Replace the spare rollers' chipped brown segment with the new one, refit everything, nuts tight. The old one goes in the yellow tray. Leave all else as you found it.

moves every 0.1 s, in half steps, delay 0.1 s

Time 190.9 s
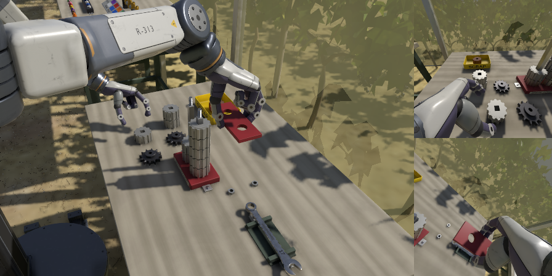C537 R516592391505599487591500540044t515516624i523576626m506576625r490543556l478541551e446532318 L442652478536582455422500438072t515497624i524410625m507410625r490460566l479461560e342608538

Le500502500
hold
L500498500
L506504494
L517518485
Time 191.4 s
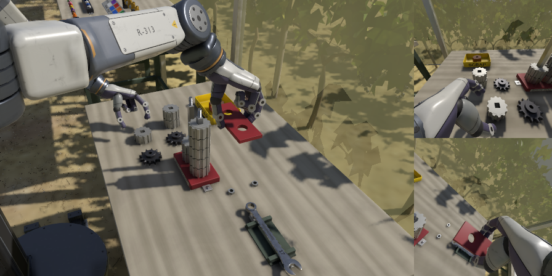C537 R516593391505599487591500541044t515516624i523576626m506576625r490543556l478541551e446532318 L442653478536582455422500438072t515497624i524410625m507410625r490460566l479461560e342608538

L524528478
L526532474502502500500
L522530476
L518528479
L511520485
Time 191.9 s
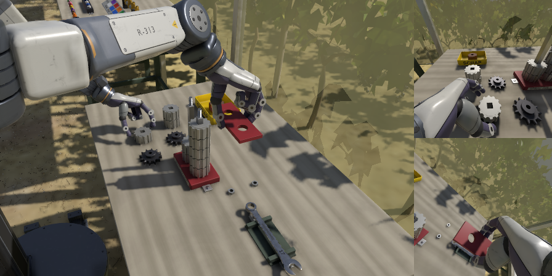C537 R516593391505599487591500540044t515516624i523576626m506576625r490543556l478541551e446532318 L448659473535582455421500438072t515497624i524410625m507410625r490460566l479461560e347612532

L507510493
hold
L500500500
Lt500495500i500505500m500505500
hold
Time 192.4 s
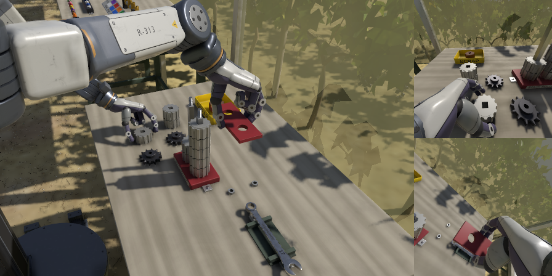C537 R516593391505599487591500541044t515516624i523576626m506576625r490543556l478541551e446532318 L449662471535582455421500438072t515497624i524410625m507410625r490460566l479461560e348614530

Lt500495500i500505500m500505500
Lt500495500i500505500m500505500
Lt500496500i500505500m500505500
Lt500496500i500505500m500505500
Lt500496500i500505500m500505500
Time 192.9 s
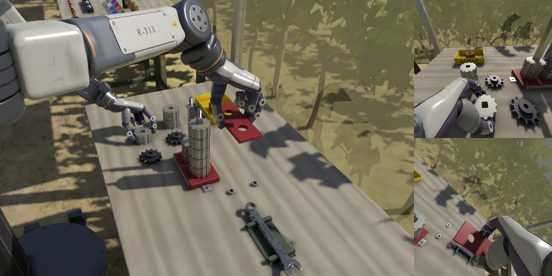C537 R516593391505599487591500540044t515516624i523576626m506576625r490543556l478541551e446532318 L449662471535582455421500438056t515490624i523419625m506419625r490460566l479461560e348614530

Rt502521496 Lt500501500i500505500m500505500
Li500501500m500501500
Lt501490500i500503500m500504499r500500499l500500499
Lt501478497i499507499m500507498r500500497l501500498
Lt502471495i499511498m499511497l501500497
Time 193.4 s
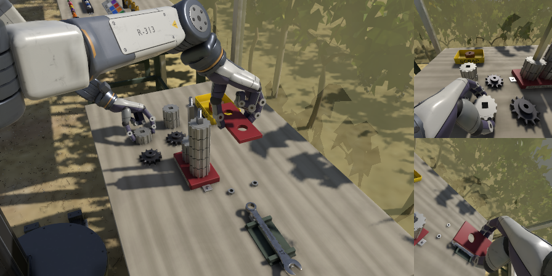C537 R516593391505599487591500540044t515516624i523576626m506576625r490543556l478541551e446532318 L449662471535582455421500438053t515489625i524422625m506421625r490460565l479461559e348614530

Li499512498m499512497r500500497
Lt502473495i499515498m500515497r500500497l501500497
hold
Lr500500497l500500498
Lr500500497l500500498
L500496500
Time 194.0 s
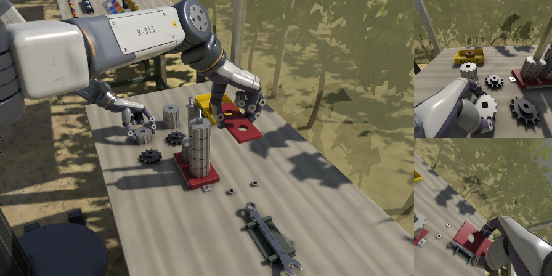C537 R516593391505599487591500540044t515516624i523576626m506576625r490543556l478541551e446532318 L449662471535582455421500438050t515487625i524423626m507422626r491460560l479461555e348614530

L500474500m499514496r499499498l500499498e507490511
L502446498e513486517
L513414491e527486516
L521396484r500499499l500499499e544490507
L532384476e560492499
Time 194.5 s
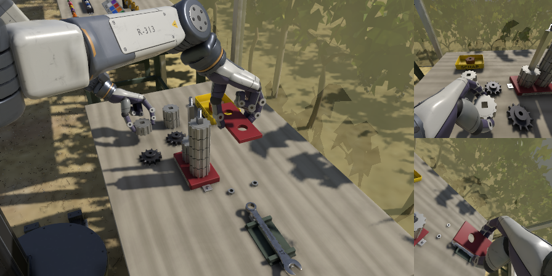C537 R516593391505599487591500540044t515516624i523576626m506576625r490543556l478541551e446532318 L451647470536582455421501438050t515487625i524423626m506422625r490459557l479460552e353612532

L538382475e573492490
L540382473502500502500r500499499l500499499e584490483
L540382473e590484477
L538380471e594478473
L540380471500498500500e599472470
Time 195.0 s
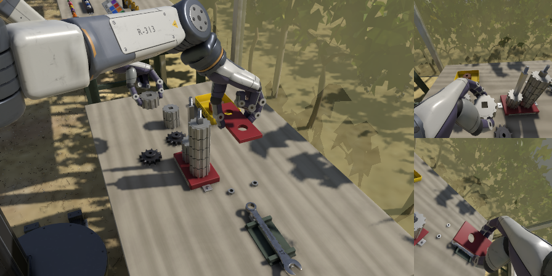C537 R516593391505599487591500541044t515516624i523576626m506576625r490543556l478541551e446532318 L460621464535583456421500438050t515487625i524423626m506422625r490458556l478459551e369609530

L545386467502498500500e603466462
L553392462e606460452
L570418451e601458442
L585446441e590460433
L594482433502500500500e574466428
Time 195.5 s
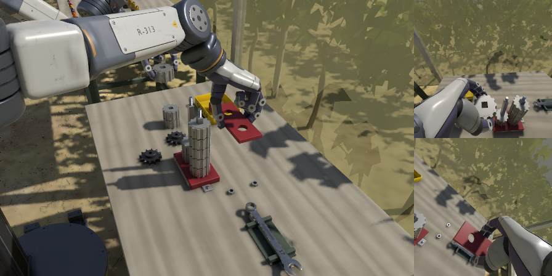C537 R516593391505599487591500540044t515516624i523576626m506576625r490543556l478541551e446532318 L476595452535584457422500438050t515487625i524423626m506422625r490458556l478459551e399599516

L591508435e556472430
L568530453e530488452
L536538475
L513530493
hold
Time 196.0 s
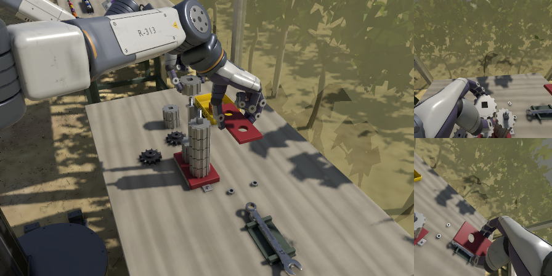C537 R516593391505599487591500541044t515516624i523576626m506576625r490543556l478541551e446532318 L491600442534584458422501438050t515487625i524423626m506422625r490458556l478459551e406596506

hold
hold
hold
hold
L500504502498500502500
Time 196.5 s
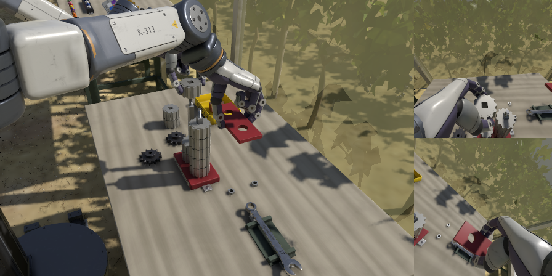C537 R516593391505599487591500540044t515516624i523576626m506576625r490543556l478541551e446532318 L491601442535584458422501438050t515487625i524423626m506422625r490458556l478459551e406596505

L500512502496500502500
L500522500
L500528500
L500532500
L500532500
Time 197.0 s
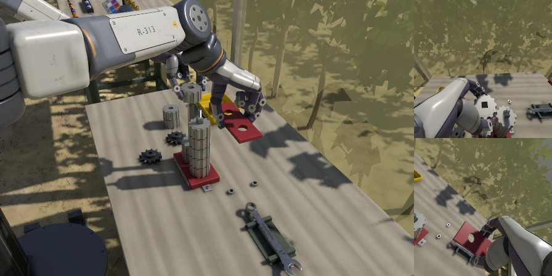C537 R516593391505599487591500540044t515516624i523576626m506576625r490543556l478541551e446532318 L491606443534583457422499438050t515487625i524423626m506422625r490458556l478459551e404598505

L498528500
L498522500
L498512500
hold
hold
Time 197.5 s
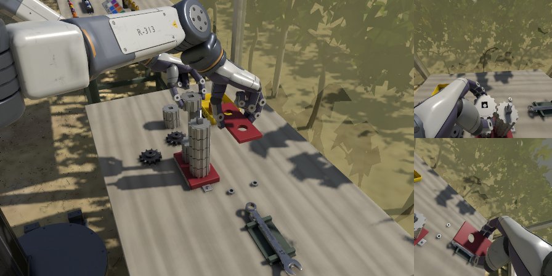C537 R516593391505599487591500540044t515516624i523576626m506576625r490543556l478541551e446532318 L491612442534583456422499438050t515487625i524423626m506422625r490458556l478459551e401601505

L500498502
hold
L500516500
L500546500e488510503
L500578502e478520502
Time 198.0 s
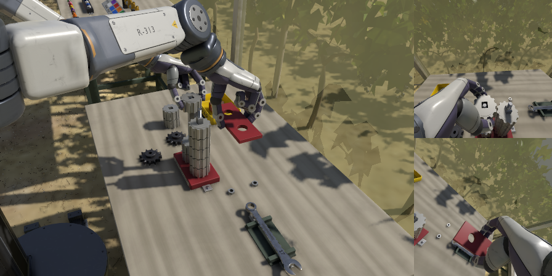C537 R516593391505599487591500540044t515516624i523576626m506576625r490543556l478541551e446532318 L491615442534583457422499438050t515487625i524423626m506422625r490458556l478459551e400602505

L500598502e472526500
L500600502e470528494
L500586502e477522492
L500564502e485514493
L500544502e490510495
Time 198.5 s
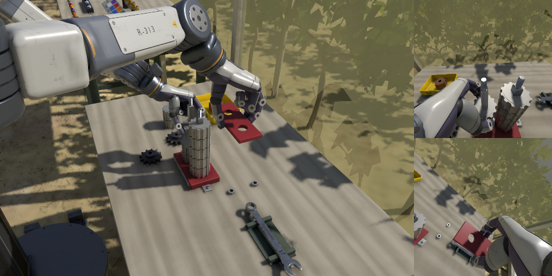C537 R516593391505599487591500540044t515516624i523576626m506576625r490543556l478541551e446532318 L491637442534583457422499438050t515488625i524423626m506422625r490458556l478459551e394607504

L500528502
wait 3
L500502500t501479497i498510498m500510498r500499500
Lt500493500i499503500m500503500
Lt500501500i500499500m500499500r500501500
L500500500t500503500i500497500m500497500r500501500
Lt500504500i500495500m500495500
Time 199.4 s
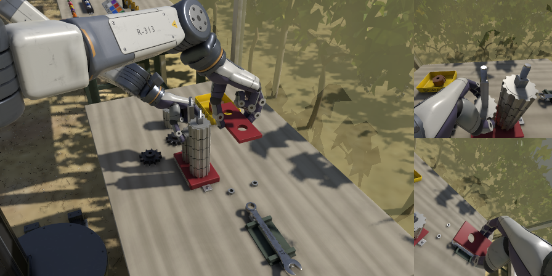C537 R516593391505599487591500541044t515516624i523576626m506576625r490543556l478541551e446532318 L491640443534583457422500438053t515490625i524422626m506421625r490458556l478459551e393608504

Lt500508500i500488500m500490500r500501504l500500503
Lt500506500i500490500m500492500l500501503
L498496504m500494500r500501508l501502506
L484490519i500498500m500497500l500501504
L469486542l500500503
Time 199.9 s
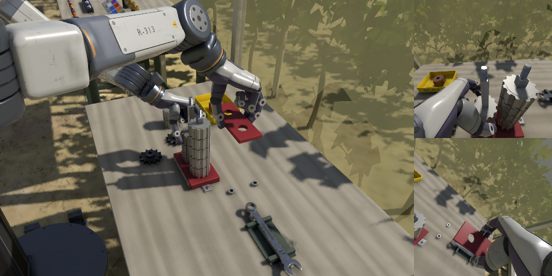C537 R516593391505599487591500540044t515516624i523576626m506576625r490543556l478541551e446532318 L490639444534583457422499438072t515497625i524410626m506411625r490460564l478460556e392609505

L457486563r500500502l500500502e461504563
L452486578e454500575
L450496594r500500501l501501502e441496584
L453504607498500500500e433492587
L455510613e427484586
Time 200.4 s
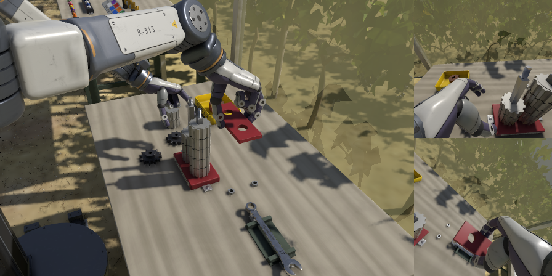C537 R516593391505599487591500541044t515516624i523576626m506576625r490543556l478541551e446532318 L480637461534583457422499437072t515497625i524410626m506410625r490460566l479461559e383609519

L457510613498500498500e425478584
L457510611e426472578
L457510613e424468574
L457512611498500498500e424462570
L460512605
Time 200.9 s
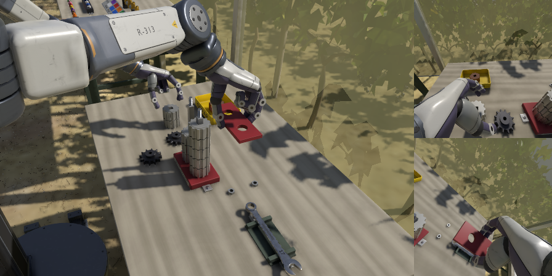C537 R516593391505599487591500541044t515516624i523576626m506576625r490543556l478541551e446532318 L468640492536582456422500437072t515497625i524410626m506410625r490460566l479461559e361601543

L477520568
L496528528
L506524500
hold
hold
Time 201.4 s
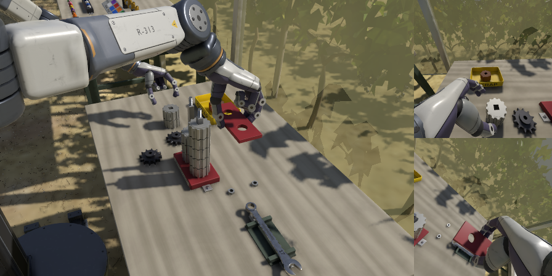C537 R516593391505599487591500540044t515516624i523576626m506576625r490543556l478541551e446532318 L465645500536582455422500437072t515497625i524410626m506410625r490460566l479461559e355599546

hold
hold
L507514491500498500500
L516528481
L520536476500498500500
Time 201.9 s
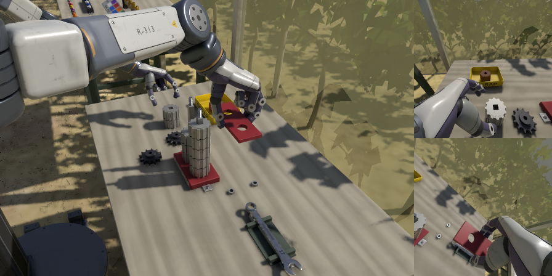C537 R516593391505599487591500541044t515516624i523576626m506576625r490543556l478541551e446532318 L467647499536582455423500437072t515497625i524410626m506410625r490460566l479461559e356601544

L518532477500498500500
L516528479
L514524481
L509514489
L504506494
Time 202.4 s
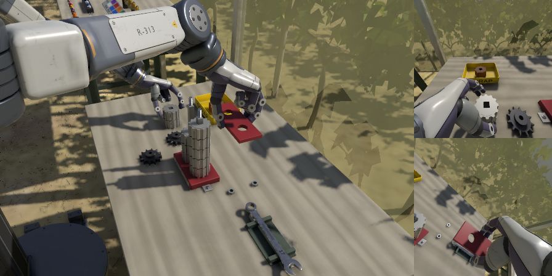C537 R516593391505599487591500541044t515516624i523576626m506576625r490543556l478541551e446532318 L470653494537582456423500436072t515497625i524410626m506410625r490460566l479461559e360606539

hold
Lt500496500i500503500m500505500
hold
Li500503500m500505500
Lt500496500i500503500m500505500
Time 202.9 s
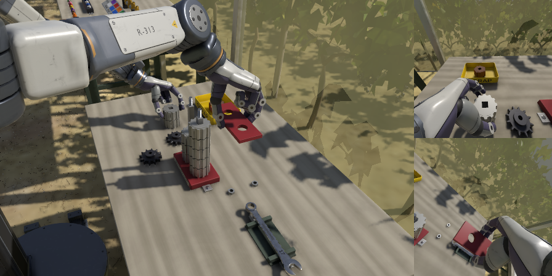C537 R516593391505599487591500541044t515516624i523576626m506576625r490543556l478541551e446532318 L471654494537582456423500436065t515494625i524413626m506414625r490460566l479461559e360606538

Li500503500m500505500
Lt500497500i500504500m500505500
Lt499497500i500504500m500505500
Lt499496500i500504500m500505500
Li500504500m500502500
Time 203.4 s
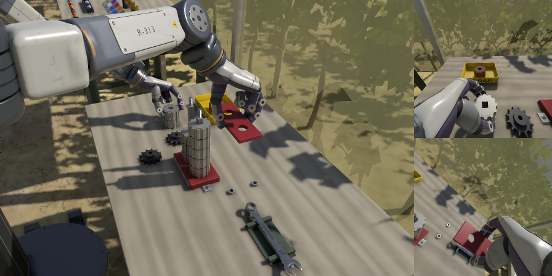C537 R516593391505599487591500540044t515516624i523576626m506576625r490543556l478541551e446532318 L471654494537582456423500436055t515490625i524419626m506421626r490460566l479461559e360606538

Lt500501500i500505500m500500499
Li500505500
Li500506500
Lt500494500i499503500m500503500
Lt501483498i499506499m500507499r500500498l500500498
Lt502473496i499510498m500511498r500500497
Lt502473495i499512497m500511497l501500497
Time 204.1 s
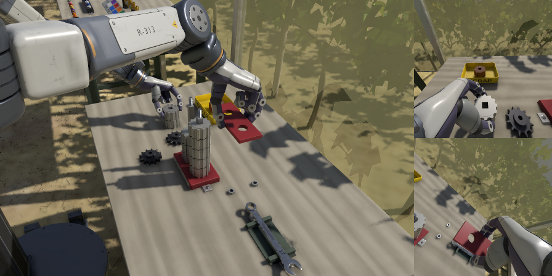C537 R516593391505599487591500540044t515516624i523576626m506576625r490543556l478541551e446532318 L471654494537582456423500436052t515490625i524423626m506422625r490460566l479461559e360606538

Lt502472495i499515497m500514497r500500497
Lr500500497l501499497
hold
Lr500500497l500500498
Ll500500498
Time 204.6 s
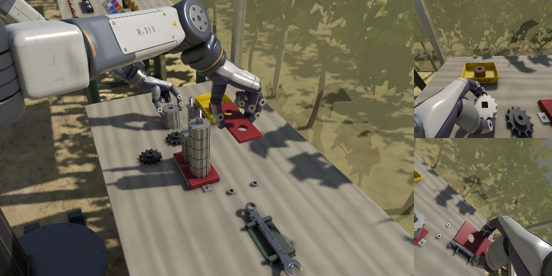C537 R516593391505599487591500540044t515516624i523576626m506576625r490543556l478541551e446532318 L471654494537582456423500436050t515488624i525424625m507423625r491460561l479460554e360606538

Ri500489498m499490497 Lr499500497l500500498
L500484500e503492508
L500458500e507484515
L505426486m499514496r500499499l500499499e517480515
L513406463502500500500e536484503
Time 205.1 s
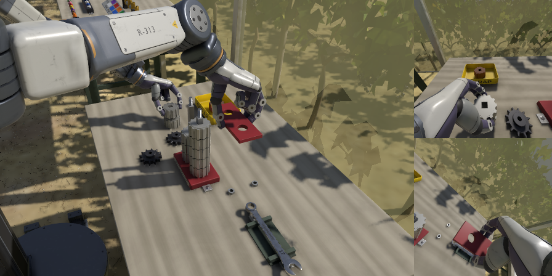C537 R516593391505599487591500541044t515516624i524576626m506576625r490543556l478541551e446532318 L471651494537582456423500436050t515488624i525424625m507422625r490460558l479460552e361605539

L523394440e557490488
L528392428r500499499l500499499e572492478
L530392424500502502500e581490470
L530392422e587484463
L528392424r500498499e590478457
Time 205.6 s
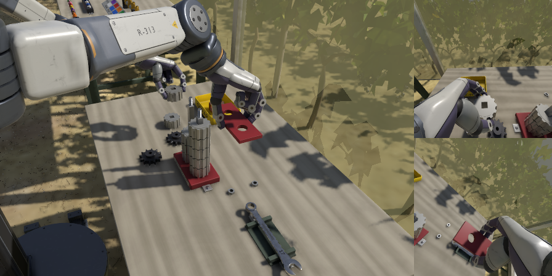C537 R516593391505599487591500540044t515516624i524576626m506576625r490543556l478541551e446532318 L477623479536582456423500436050t515488625i524424625m506423625r490458556l478458551e379601535

L528392424502502500500e592472451
L530396422e593468445
L533400416e595460437
L535426409502500502500
L538466397
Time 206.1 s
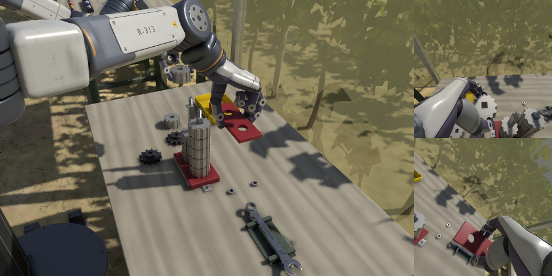C537 R516593391505599487591500540044t515516624i524576626m506576625r490543556l478541551e446532318 L484600461535583457422500437050t515488625i524424625m506423625r490457556l478458551e397595524

L534508406
L523534438500502500500
L510536473
L502522494
Le500498504
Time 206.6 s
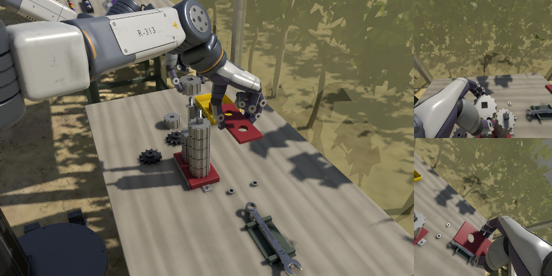C537 R516593391505599487591500540044t515516624i524576626m506576625r490543556l478541551e446532318 L491601443534584457422500438050t515488625i524424625m506423625r490457556l478458551e407593509

hold
hold
hold
hold
L500504500500498500500
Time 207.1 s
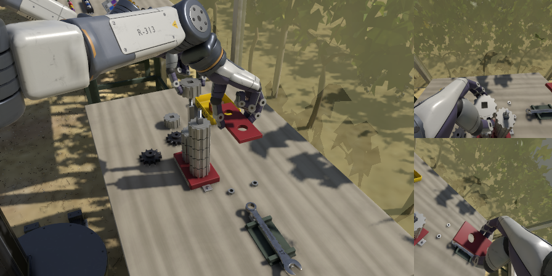C537 R516593391505599487591500541044t515516624i524576626m506576625r490543556l478541551e446532318 L491602443534584457422500438050t515488625i524424625m506423625r490457556l478458551e407593509

L500510500498496500500
L500520498
L500528500
L500534500
L498532500
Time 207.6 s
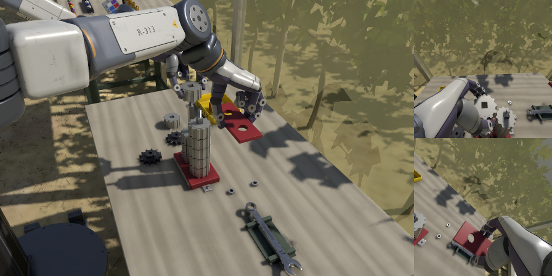C537 R516593391505599487591500540044t515516624i524576626m506576625r490543556l478541551e446532318 L491606442535583457423499436050t515488625i524424625m506423625r490457556l478458551e405596508

L498528500
L500522500t503472494i498514497
L500514500
hold
hold
